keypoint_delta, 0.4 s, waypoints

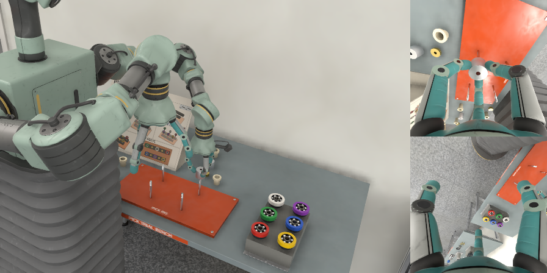R -87 526 790, 0 100 0, 47 0 88, 142, tips 0 -82 147, 71 41 147, -71 41 147. L 39 844 1158, 0 100 0, 30 0 -95, 30, tips 0 22 146, 21 -12 146, -20 -11 146. Base. Camera 971, 3 52 86, 100 -6 0

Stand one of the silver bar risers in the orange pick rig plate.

R500500500 L500518501495499514504499485t500491497i487509494m512506495 B500500500
